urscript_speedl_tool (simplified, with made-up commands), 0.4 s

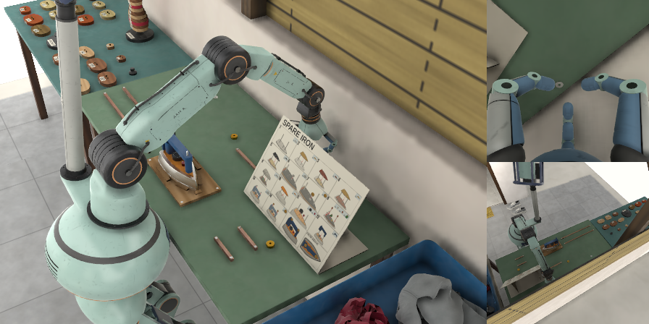R 235 1184 1506, 16 98 10, 67 -19 72, 45, tips 0 -30 132, 26 15 132, -27 16 132. Base. Camera 1246, 0 63 78, 100 0 0

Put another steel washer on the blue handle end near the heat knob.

speedl(in_tool([-0.086, 0.002, 0.060, -0.04, -0.02, 0.58]), a=5)
rq_move(175)
set_thumb([0.000, 0.000, 0.000])
set_index([0.000, 0.000, 0.000])
set_middle([0.000, 0.000, 0.000])
set_base([0.000, 0.000, 0.000])
